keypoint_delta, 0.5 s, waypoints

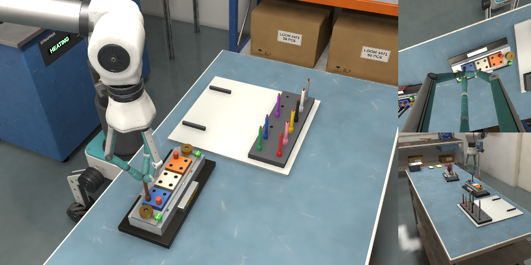R -140 621 569, 0 100 1, 96 0 27, 1, tips 0 -6 199, 5 3 199, -8 5 199. Base. Camera 754, -3 67 74, 100 5 0

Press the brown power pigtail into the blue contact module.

R500475500496500499504500501t500498500i501500500m498501500 B500500500
